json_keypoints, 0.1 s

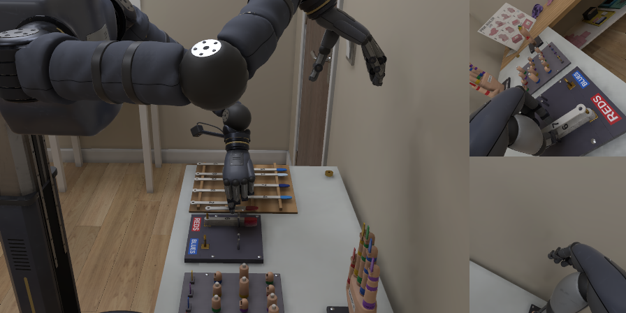R 608 -51 425, 0 0 -100, 100 0 0, 96, tips 15 -12 123, 21 106 124, 4 106 125, -13 107 122, -28 104 102. L 386 41 61, 3 -8 -100, -5 100 -8, 1, tips 15 -35 124, 16 -59 126, 7 -43 72, -10 -41 64, -22 -39 58. Camera 449 -951 699, -5 89 -45, 100 6 0
{"right": {"points": [607.8, -50.6, 545.2, 549.7, -50.5, 425.2, 665.7, -50.6, 425.1], "thumb": [15.0, -12.0, 123.1], "index": [21.1, 105.6, 124.2], "middle": [4.0, 106.3, 125.3], "ring": [-12.5, 106.7, 121.6], "little": [-28.1, 104.3, 102.2]}, "left": {"points": [381.5, 50.9, 180.1, 385.1, 51.7, 59.7, 386.2, 30.4, 61.5], "thumb": [14.9, -34.8, 124.3], "index": [15.6, -59.3, 125.8], "middle": [6.7, -43.2, 72.0], "ring": [-9.7, -40.8, 63.6], "little": [-21.6, -39.2, 57.9]}}

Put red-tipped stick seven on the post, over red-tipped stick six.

{"right": {"points": [608.0, -50.1, 545.1, 549.9, -50.0, 425.1, 665.9, -50.2, 425.1]}, "left": {"points": [379.1, 48.6, 174.3, 382.6, 48.5, 54.0, 383.7, 28.5, 55.7], "thumb": [15.0, -36.6, 124.4], "index": [15.6, -58.0, 125.2], "middle": [6.6, -43.1, 72.2], "ring": [-9.7, -40.4, 63.9], "little": [-21.4, -39.2, 58.4]}}
